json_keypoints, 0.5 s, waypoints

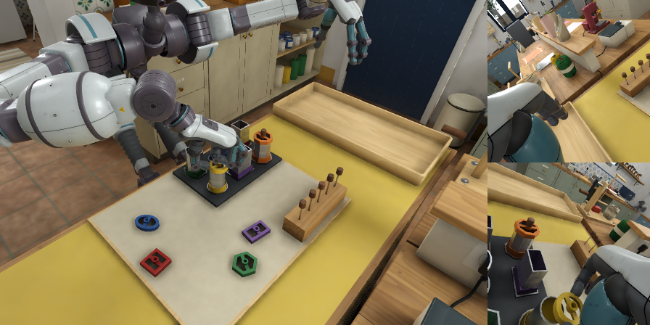R 716 -151 111, 3 3 -100, 60 80 4, 25, tips 25 27 133, 25 89 136, 9 56 79. L 673 323 295, 0 0 -100, -100 4 0, 119, tips 21 14 152, 30 -130 154, 6 -130 154. Camera 1202 -523 651, -56 52 -64, 66 75 4
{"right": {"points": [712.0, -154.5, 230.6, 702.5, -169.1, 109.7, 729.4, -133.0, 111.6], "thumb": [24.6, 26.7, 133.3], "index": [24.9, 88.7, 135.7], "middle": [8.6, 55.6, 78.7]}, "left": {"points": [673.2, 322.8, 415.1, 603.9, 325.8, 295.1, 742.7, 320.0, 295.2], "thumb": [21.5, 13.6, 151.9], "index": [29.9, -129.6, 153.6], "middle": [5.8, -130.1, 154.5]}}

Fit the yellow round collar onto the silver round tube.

{"right": {"points": [694.3, -144.9, 229.9, 687.9, -153.6, 109.5, 706.9, -130.0, 110.6], "thumb": [25.1, 32.8, 131.4], "index": [25.9, 81.9, 133.8], "middle": [8.7, 56.4, 78.1]}, "left": {"points": [673.7, 322.7, 415.1, 604.4, 325.8, 295.0, 743.3, 320.0, 295.2]}}
